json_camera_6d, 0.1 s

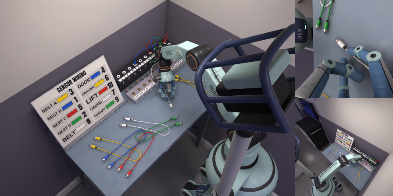R 126 -9 1496, 15 96 23, -18 -20 96, 26, tips 0 28 103, 15 9 146, -15 8 146. Base. Camera 1240, 0 -60 -80
{"arm": {"position": [0.126, -0.009, 1.496], "rotation": [-0.973, 0.183, -0.139, -0.176, -0.203, 0.963], "gripper": 0.026, "thumb": [0.000, 0.028, 0.103], "index": [0.015, 0.009, 0.146], "middle": [-0.015, 0.008, 0.146]}, "base": [0.000, 0.000, 0.000]}

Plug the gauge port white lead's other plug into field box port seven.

{"arm": {"position": [0.128, -0.003, 1.497], "rotation": [-0.975, 0.176, -0.134, -0.170, -0.204, 0.964], "gripper": 0.026, "thumb": [0.000, 0.028, 0.103], "index": [0.015, 0.009, 0.146], "middle": [-0.015, 0.008, 0.146]}, "base": [0.000, 0.000, 0.000]}
